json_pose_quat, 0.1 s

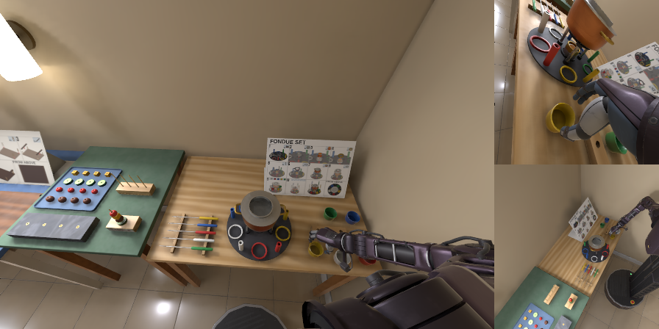R 286 -375 72, 0 0 -100, 90 43 0, 52, tips 13 7 104, 20 72 106, 6 71 105, -9 34 55, -18 33 50. Base. Head -17 47. Camera 126 -27 822, 65 -20 -73, -29 -96 0
{"arm": {"position": [0.286, -0.375, 0.072], "rotation": [0.002, -0.536, -0.844, 0.001], "gripper": 0.052, "thumb": [0.013, 0.007, 0.104], "index": [0.020, 0.072, 0.106], "middle": [0.006, 0.071, 0.105], "ring": [-0.009, 0.034, 0.055], "little": [-0.018, 0.033, 0.050]}, "base": [0.000, 0.000, 0.000], "head": [-0.299, 0.821]}

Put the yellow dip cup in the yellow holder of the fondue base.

{"arm": {"gripper": 0.072, "thumb": [0.013, -0.003, 0.105], "index": [0.020, 0.082, 0.106], "middle": [0.006, 0.081, 0.105], "little": [-0.018, 0.032, 0.050]}}
